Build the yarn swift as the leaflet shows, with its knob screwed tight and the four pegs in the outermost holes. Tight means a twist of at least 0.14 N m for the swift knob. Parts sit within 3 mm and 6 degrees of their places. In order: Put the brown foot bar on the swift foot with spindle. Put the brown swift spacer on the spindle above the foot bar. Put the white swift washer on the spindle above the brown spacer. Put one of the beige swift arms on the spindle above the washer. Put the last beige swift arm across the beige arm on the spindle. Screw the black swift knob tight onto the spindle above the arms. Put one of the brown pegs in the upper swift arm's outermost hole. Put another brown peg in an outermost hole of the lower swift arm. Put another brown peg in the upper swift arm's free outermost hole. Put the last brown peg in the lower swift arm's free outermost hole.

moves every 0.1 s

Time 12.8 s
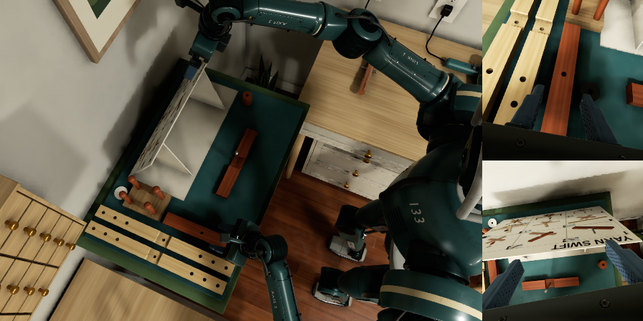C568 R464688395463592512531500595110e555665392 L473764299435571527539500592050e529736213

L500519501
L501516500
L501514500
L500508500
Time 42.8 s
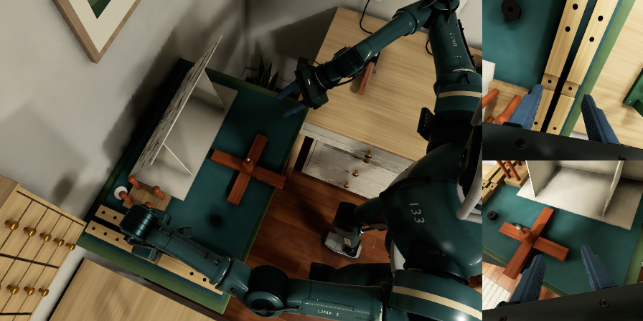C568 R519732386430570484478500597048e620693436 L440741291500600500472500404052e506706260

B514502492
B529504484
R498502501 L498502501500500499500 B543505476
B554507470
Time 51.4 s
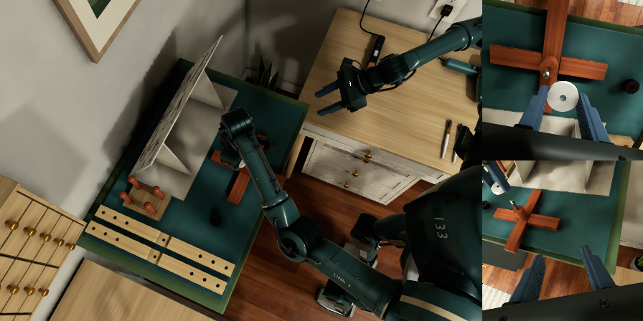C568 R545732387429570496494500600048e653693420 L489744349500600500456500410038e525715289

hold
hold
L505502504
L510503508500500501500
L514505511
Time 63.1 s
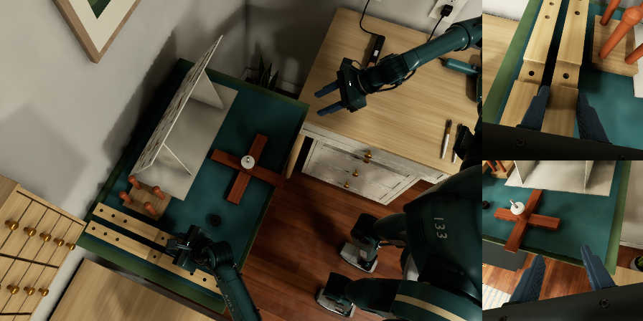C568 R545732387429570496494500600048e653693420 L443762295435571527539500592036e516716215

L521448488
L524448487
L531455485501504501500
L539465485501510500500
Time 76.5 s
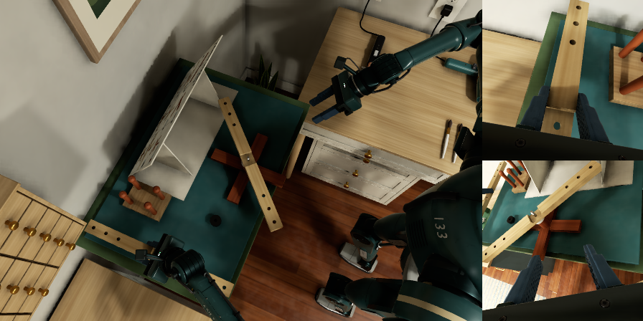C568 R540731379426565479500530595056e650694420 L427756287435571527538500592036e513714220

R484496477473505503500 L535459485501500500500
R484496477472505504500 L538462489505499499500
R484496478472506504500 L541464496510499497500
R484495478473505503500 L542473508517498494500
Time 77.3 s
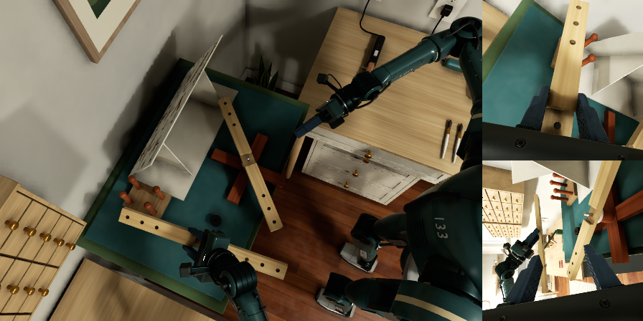C568 R527727360418529451506590543056e640703420 L460734295441560554529454584036e523708198

R484494479472505503500 L537487527526497490500
R484494479473505503500 L537486529526497490500
R485495481474505503500 L536486531526497490500e502510502
R486495484474506503500 L537486537526498490500
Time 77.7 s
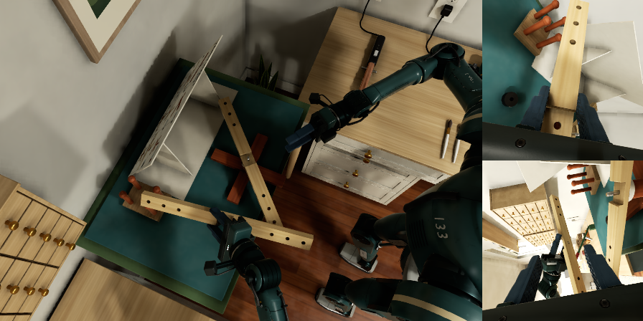C568 R520725351414507450506600504056e635721415 L475729308445544571518423561036e525712196

R487495487477505503500 L536486541525499489500
R490497491483504502500 L532487545523500488500
R493498493488503502500 L529487548521501488500
R497500497494502501500 L524490545517501490500
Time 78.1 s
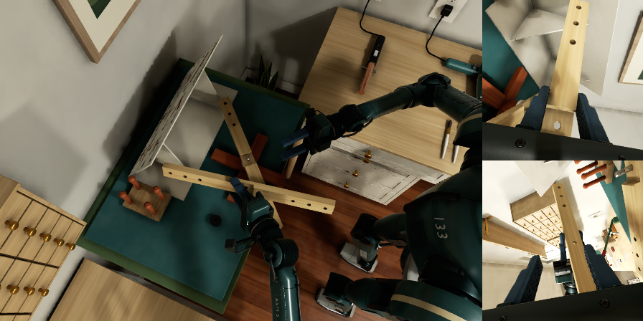C568 R517724347411494454503598481056e633741404 L487723327451527583504406533036e523725207

R499500499 L520492540514502492500
L515494531511502494500
L510495521508501495500
L506497510
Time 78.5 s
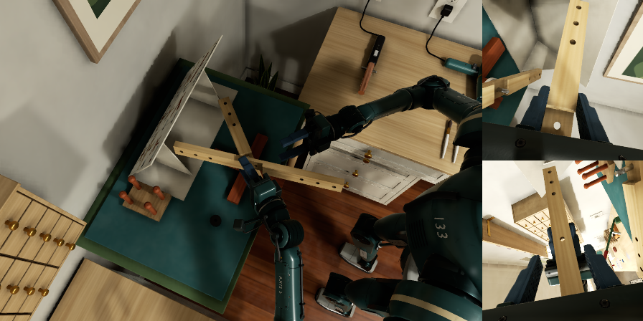C568 R517724347411494454503598481056e633742402 L493721339454518587497402519036e523735220

hold
hold
hold
R494498494500499500500e491498501
R488497488500498501500e483500498
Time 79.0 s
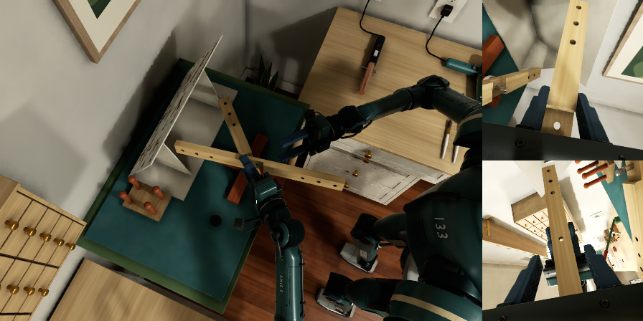C568 R516723346411494454503598481056e632742402 L493721339454518587497402519036e523735221

R484496484500498501500 L500500500
R484496482500498500500
R487497483500498500500
R491497485
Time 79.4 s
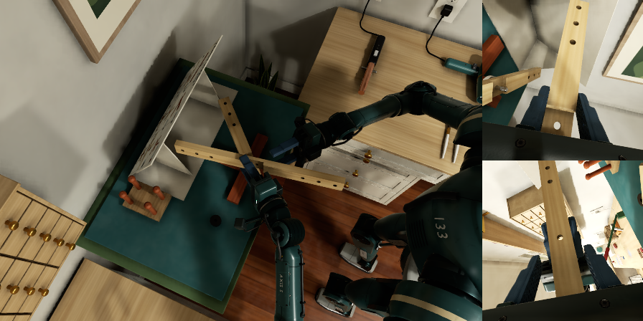C568 R510722339413493451503598481056e623744398 L493721339454519587497402519036e523735221

R494497487
R496497489
R498499493
hold
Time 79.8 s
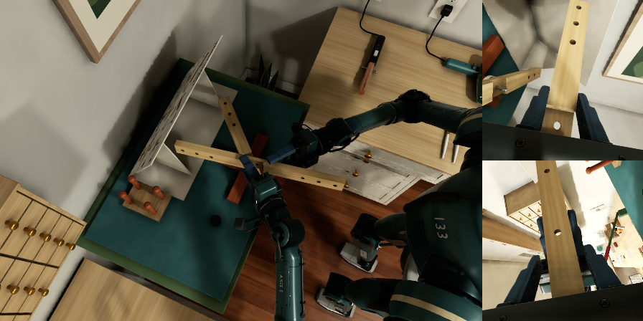C568 R508721335413493451503598481056e620748393 L493721339454519587497402519036e523735221

hold
R501499500500500500460
R500499500500500500460
R500500500500500500460
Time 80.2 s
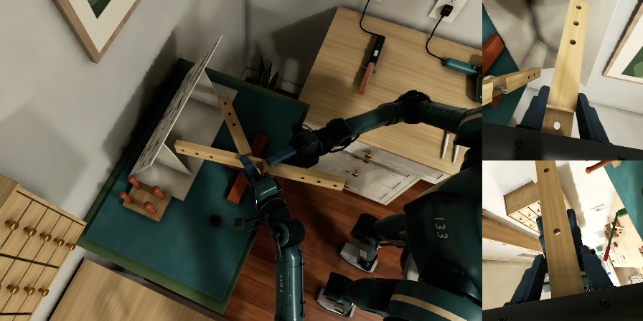C568 R508721334413493451503598481041e620748393 L493721339454519587497402519036e523735221

R500500500500500500460
hold
hold
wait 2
L500500500500500500520
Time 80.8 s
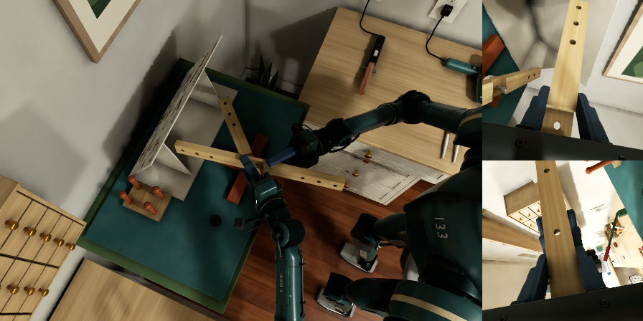C568 R508721335413493451503598481036e620748393 L493721339454519587497402519036e523735221

hold
hold
hold
hold
hold
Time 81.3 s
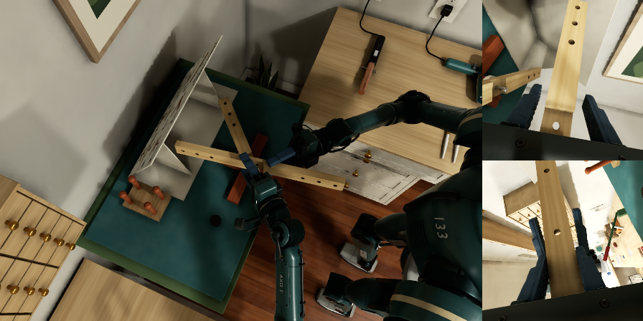C568 R508721334413494451503598481036e620748393 L493721339454519587497402519056e523735221

L498499495
L494497485
L488496473498500501500
L482497464493501504500
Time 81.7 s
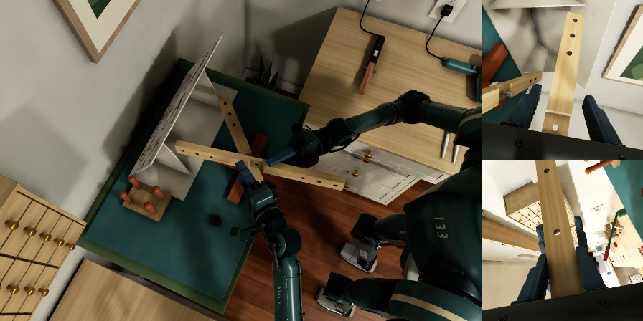C568 R508721335413493451503598481036e620748393 L490720332454520587498402522056e524732214

L479499464487502507500
L480503472483503508500
L480505478481503509500
L481506481480503510500
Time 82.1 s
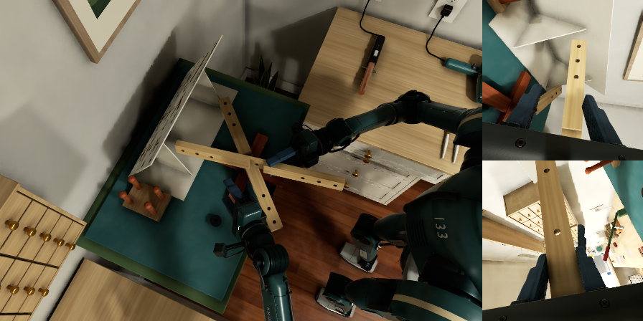C568 R508721335413493451503598481036e620748393 L482721320454535581510411544056e522716203

R500501500503499501500 L481506482480503510500
R501503501507499501500 L481506482480503510500
R502505502512498501500e499482518 L481506482480503510500
R503507502517497501500e498475523 L481505482480503510500
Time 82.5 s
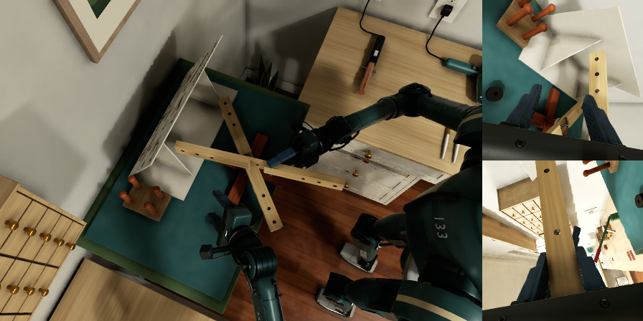C568 R508723335414498449502600494036e619744397 L474724312451551570524430567056e520708202

R503508503520497501500e497472523 L482505483480503510500
R503510504522497500500 L481505482480502510500
R503510504522497500500 L481505482480502509500
R503510504522496500500 L481504481480503510500
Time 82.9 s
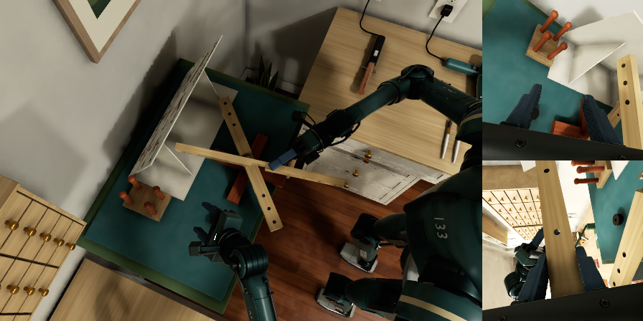C568 R510727336417514447500597525036e618733406 L466726304446563555534456583056e518704203

R503510504522496501500 L481504482481503510500
R503509505522496501500 L480503481481502510500
R503509505522496501500 L481503482481502509500
R502509505522496501500e495479508 L484503484483502508500
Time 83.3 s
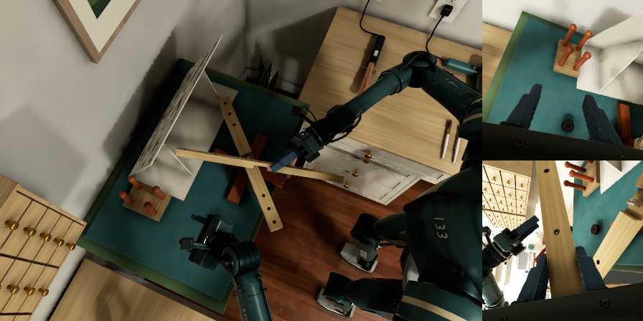C568 R511731338419529449496584554036e616724410 L458727296439569539541486590056e517702205

R502510505522496501500e495480507 L487502487486502507500
R502509505521496500500 L491501491490501505500
R501509506522496500500 L494500494494501503500
R500509507521495500500
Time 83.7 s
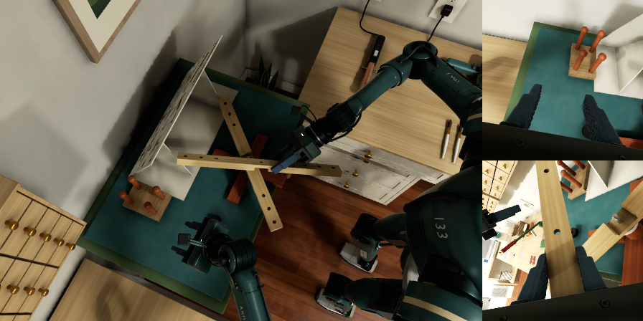C568 R511735341422543455491563577036e613716412 L455728293435570531544500590056e516701206

R500509507521494500500
R499509507521494500500
R498509508521493500500e490482501
R496509509521492499500e488480500
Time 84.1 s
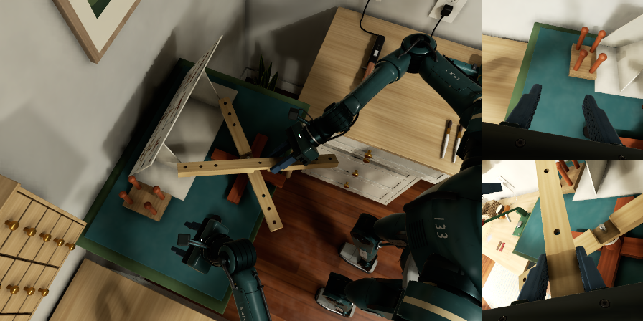C568 R510739344425556463482536591036e609709413 L455728293435570531543500590056e516701206

R494508510520492499500e488481499 L500500500
R493508510519491498500
R492508511518490498500
R492507510516491498500
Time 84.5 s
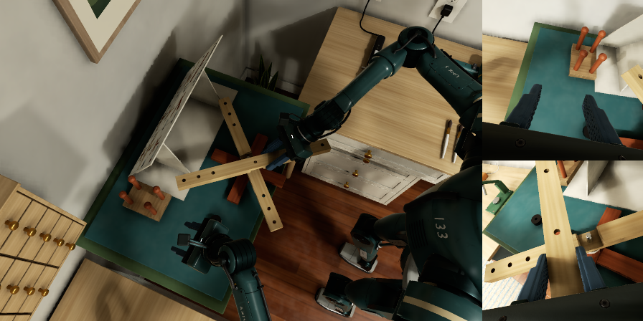C568 R507743348431566470469511594036e604702412 L455728293435570531543500590056e516701206

R494506508513493498500
R496504506509495499500
R498502503506497500500
R499500502
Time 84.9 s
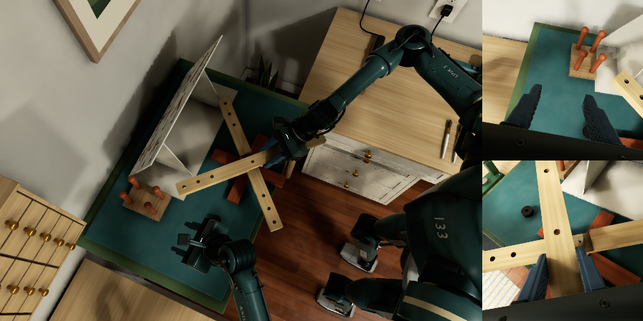C568 R505744350434571474463499593036e601699410 L455728293435570531543500590056e516701206

hold
hold
R496501508499501500500
R493504516
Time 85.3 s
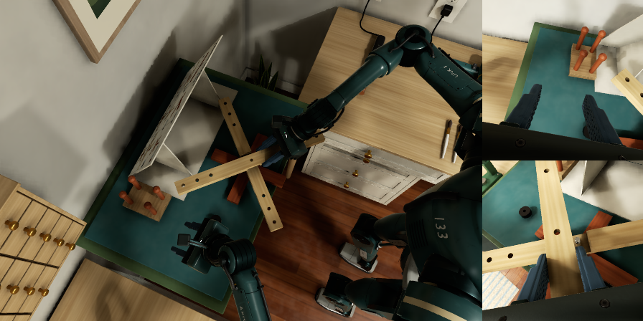C568 R504745352434571474464500593036e601699410 L455728293435570531543500590056e516701206

R493507518499501500500
R495510514499501500500
R497512508
R499512503
